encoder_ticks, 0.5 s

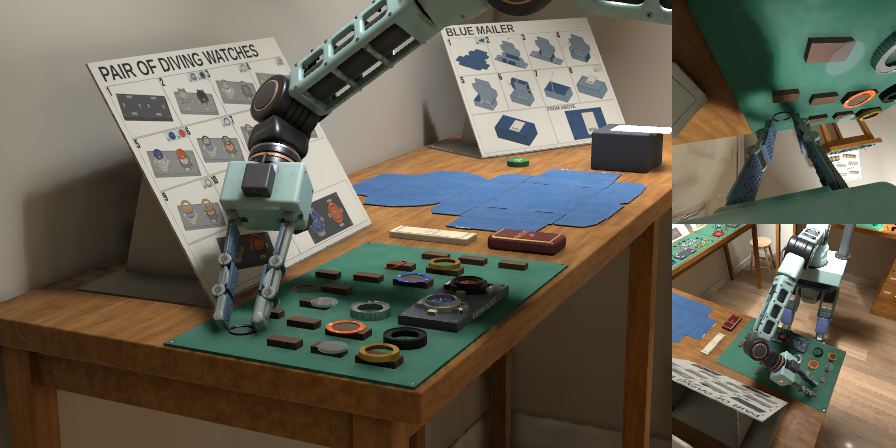R joints -3 75 -12 50 58 77 54, 659 176 24, -12 70 -71, -99 -17 0, 31. Torso joints 435. Base. Camera 89 1231 399, 39 -89 -23, -92 -39 -2
2009,2897,1912,2622,2705,2928,2664,31,435,0,0,2048

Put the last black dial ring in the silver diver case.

1984,2836,1891,2722,2727,2914,2631,27,435,0,0,2048
